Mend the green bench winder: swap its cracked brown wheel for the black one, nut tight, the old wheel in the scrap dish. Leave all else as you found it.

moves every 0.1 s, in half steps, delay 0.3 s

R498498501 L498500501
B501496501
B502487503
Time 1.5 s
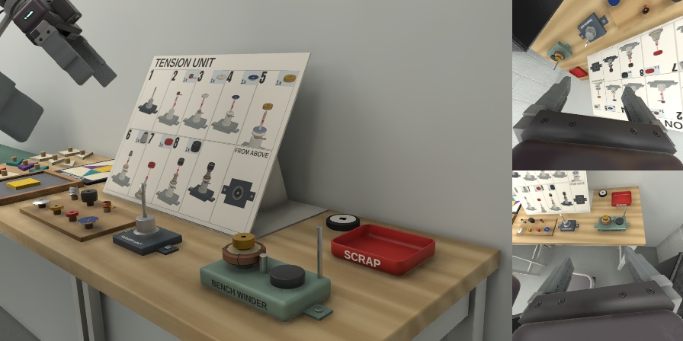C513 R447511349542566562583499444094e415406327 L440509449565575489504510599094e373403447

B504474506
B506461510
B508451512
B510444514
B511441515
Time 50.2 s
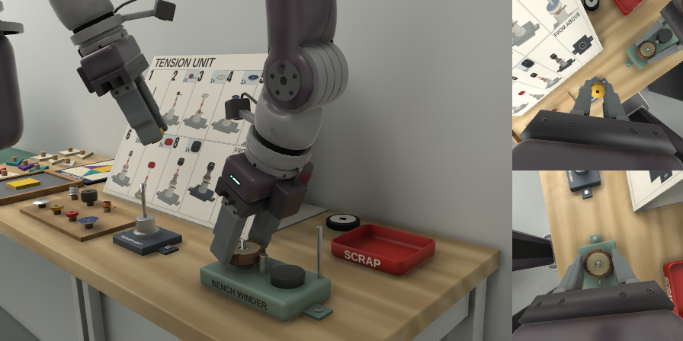C513 R490558396468588534573500569050e499439369 L464527426539591513495516401024e412413409

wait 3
R496486498
R498472497
R499458498
R504448502500506500500
R525450511497520500500
R550462518496536498500
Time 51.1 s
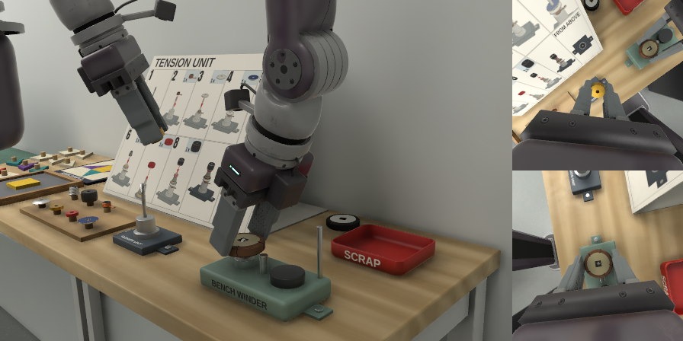C513 R490556396468588534573500569050e498437368 L464527426539591513495516401024e412413409

R564480523496546498500
R566494523496550498500
R569504524496550498500
R569510524498550497500
R571514523499552496500
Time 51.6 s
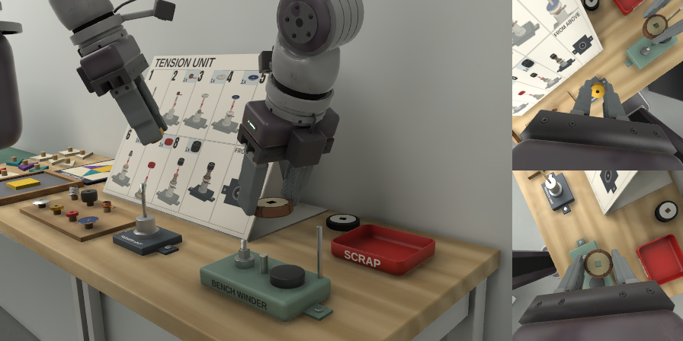C513 R501546400479590539589501546050e496428366 L464527426539591513495516401024e412413409

R572516524500552497500
R572520524503550498500
R572522524505550496500
R568522522505546496500
R561520520505542496500
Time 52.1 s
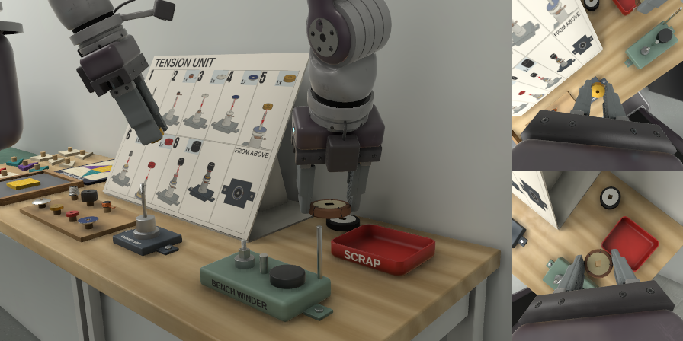C513 R520550407499590543600501500050e499432367 L464527426539591513495516401024e412413409

R546516516503532498500
R527510510503520498500
R514504505503510498500
R506500501502504499500
hold
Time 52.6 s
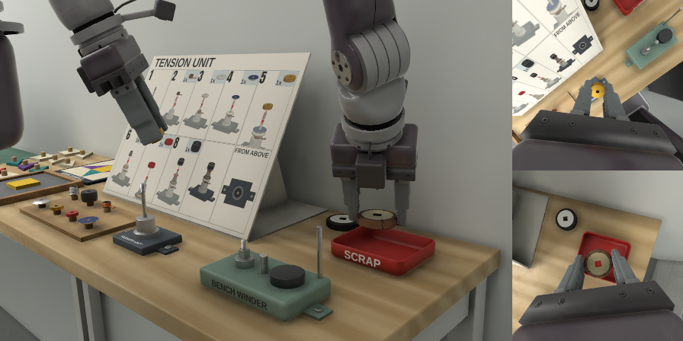C513 R536555412516589543594501465050e502441370 L464527426539591513495516401024e412413409

hold
hold
R498506501
R500514503
R500522503
R500528503
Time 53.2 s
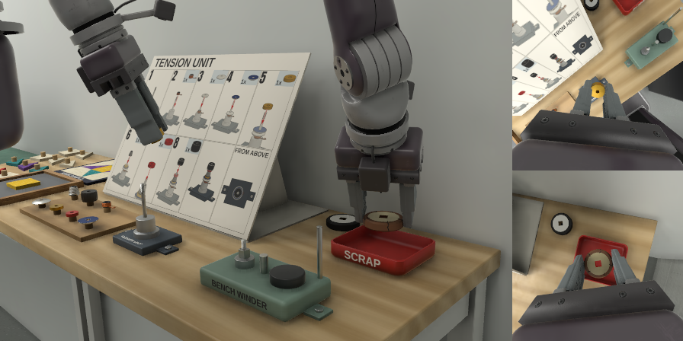C513 R538556413518588544592500462050e502443370 L464527426539591513495516401024e412413409

R498530501
R497526500
R499520498
R499512498
R497506500
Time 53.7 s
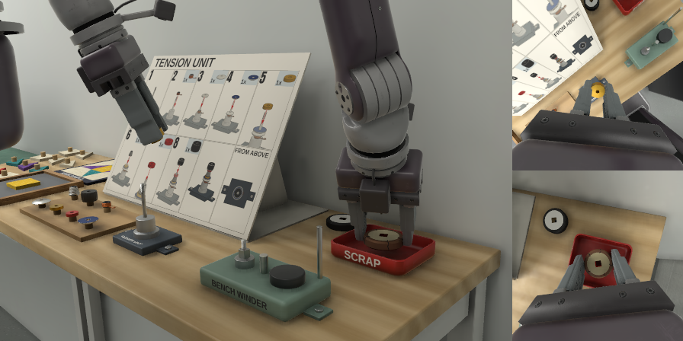C513 R538563413517588543593500462050e503449371 L464527426539591513495516401024e412413409

hold
hold
hold
R499500498500500500510
R499500498500500500506
hold
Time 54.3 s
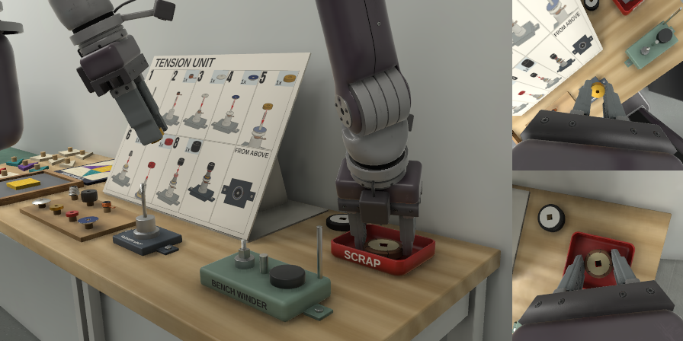C513 R538566413518588543592500462050e503452371 L464527426539591513495516401024e412413409

hold
R497488500
R497476500
R495460504
R494444512
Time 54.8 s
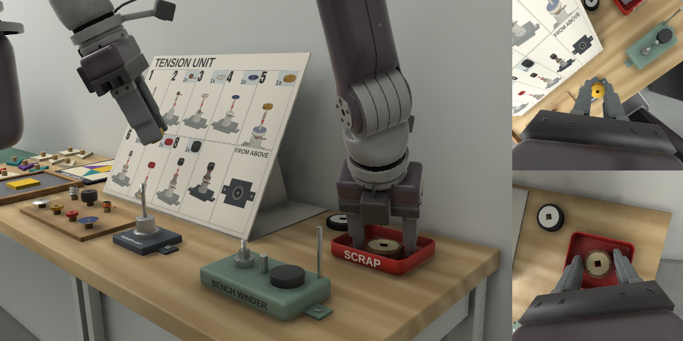C513 R538566413517588543592500462056e503452371 L464527426539591513495516401024e412413409

R489444533502500499504
R480458561503500498500
R476474582505500496503
R474488590506500498500
R475500585506500498500
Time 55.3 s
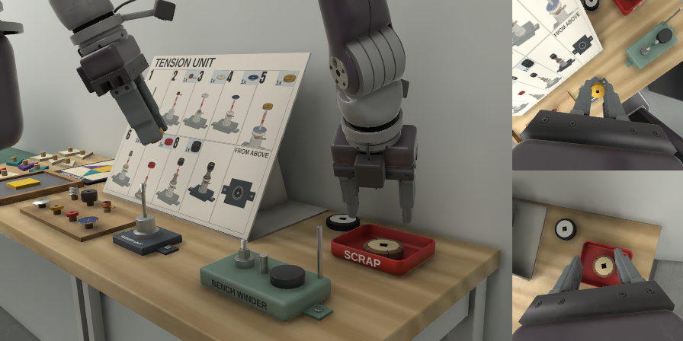C513 R537556417518588544592500462060e501443372 L464527426539591513495516401024e412413409

R478510572506500498500
R484514556504500499503
R489514535
R492510520503500500500
R495504511
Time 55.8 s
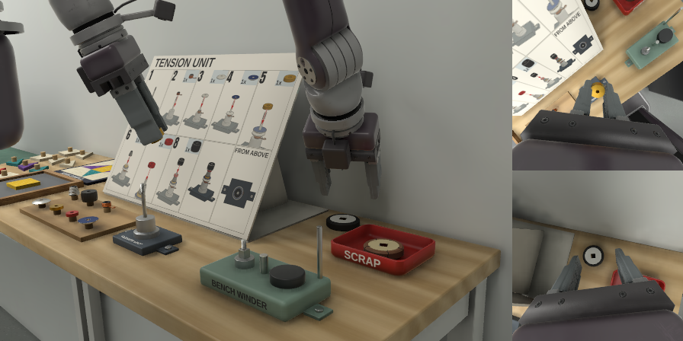C513 R531554440520586548592500462066e494446383 L464527426539591513495516401024e412413409

R497500502502500499500
R500498500
hold
hold
hold
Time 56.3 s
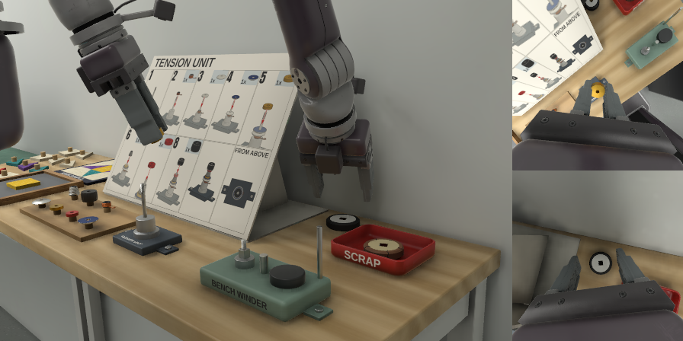C513 R530557444520585549592500462066e493450387 L464527426539591513495516401024e412413409

hold
hold
R498498497
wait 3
R498504497
R498512497
R498522497
R496528498
